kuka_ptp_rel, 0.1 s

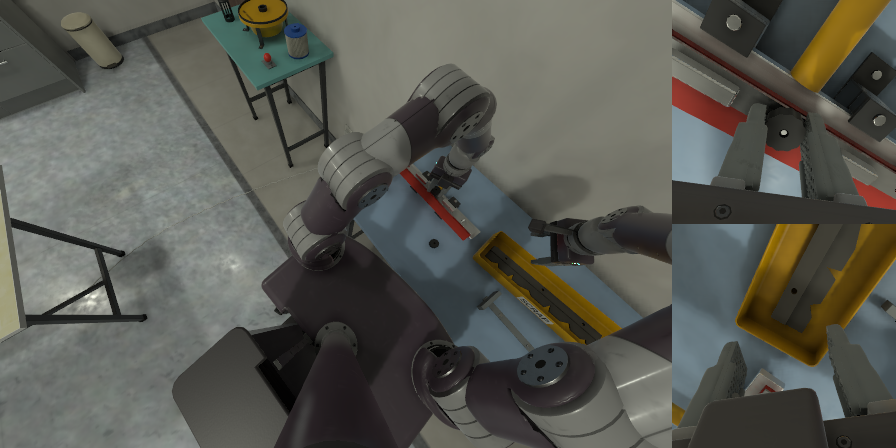R joints 2 15 24 99 0 30 52, 484 -206 163, 21 -1 -98, -79 -58 -17, 65. L joints -12 32 28 80 0 40 -153, 494 95 82, 0 0 -100, 25 -97 0, 28. Torso joints 703. Base. Camera -17 41 734, 26 28 -93, 73 -69 0

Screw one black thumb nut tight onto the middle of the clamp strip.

L: PTP_REL {A1 0.00, A2 -0.01, A3 0.00, A4 0.00, A5 0.01, A6 -0.01, A7 -0.25}
L: GRIP(43.3)
